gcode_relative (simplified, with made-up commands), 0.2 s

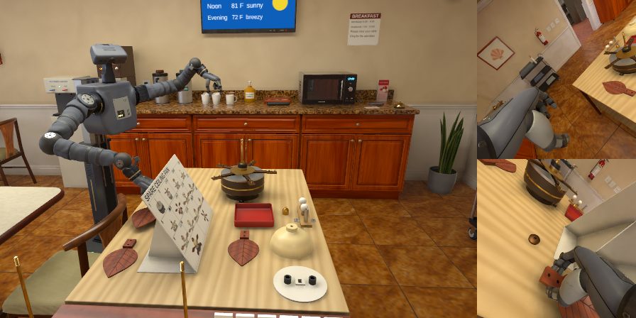R 567 -399 802, 1 0 -100, 96 28 1, 28, tips 15 23 124, 24 66 125, 5 66 125, -9 41 58, -21 41 52. L 520 372 1177, 17 0 -98, -98 -1 -17, 37, tips 15 -11 124, 15 -82 125, 7 -43 74, -10 -40 66, -22 -39 60. Base. Camera 1395 -1477 1437, -35 88 -32, 93 36 -1

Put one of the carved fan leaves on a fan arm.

T1 G91 G1 X0.2 Y3.9 Z49.8 A0.0 B-0.1 C-5.6 S13.0
T1 M100 (ring) -0.9 1.6 -2.4
T2 G91 G1 X0.0 Y0.0 Z0.0 A0.0 B0.0 C0.0 S37.4
